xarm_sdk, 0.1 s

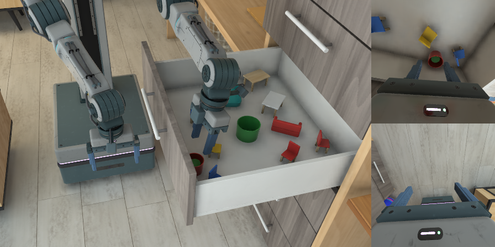R 732 19 643, 0 0 -100, 0 -100 0, 110. L 818 243 756, 3 -17 -98, 98 18 0, 56. Camera 1474 -1 1448, -71 21 -67, 26 96 3
right.set_servo_cartesian([731.6, 19.0, 642.6, 179.9, 0.2, 0.0])
right.set_gripper_position(850)
left.set_servo_cartesian([818.0, 242.6, 755.6, 179.9, 10.1, 100.5])
left.set_gripper_position(436)

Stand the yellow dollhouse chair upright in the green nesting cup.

right.set_servo_cartesian([731.7, 19.1, 642.6, 179.9, 0.1, 0.0])
left.set_servo_cartesian([806.9, 256.3, 765.7, 180.2, 6.7, 88.5])
